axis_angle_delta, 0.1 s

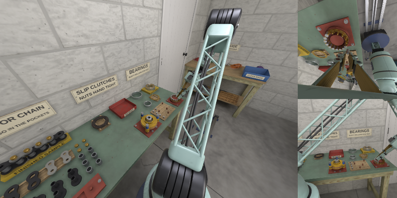R 320 -647 101, 24 60 -76, -93 37 1, 13. Base. Camera 36 144 670, 51 -60 -61, -76 -65 0

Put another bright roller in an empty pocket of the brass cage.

position: 0.1 -1.9 -0.2; rotation: -0.74 -0.43 -0.51 0.6; gripper: 0.9
base: 0.0 0.0 0.0
